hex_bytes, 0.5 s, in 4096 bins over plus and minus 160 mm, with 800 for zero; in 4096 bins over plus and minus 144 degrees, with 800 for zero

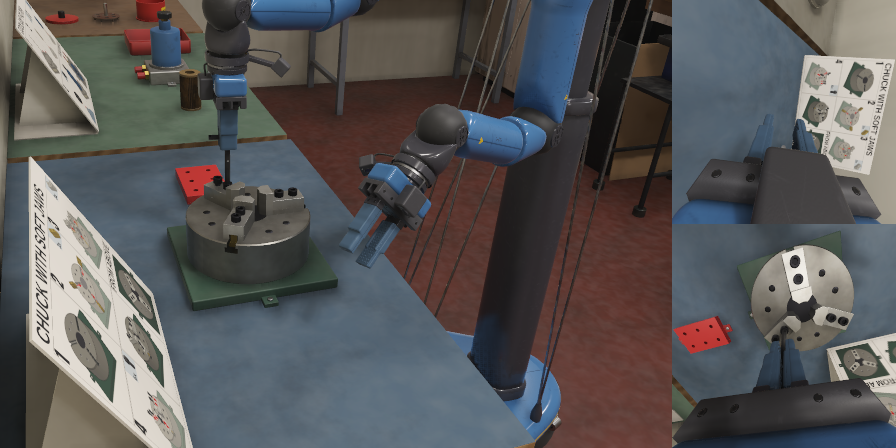R -155 468 1110, -1 100 0, 28 0 -96, 7. L 65 519 857, -52 64 -56, -67 -72 -19, 30. Base. Camera 685, 3 49 87, 100 -6 0

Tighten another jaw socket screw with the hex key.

804812803801803B81FFB800800800800800800AEF800800800
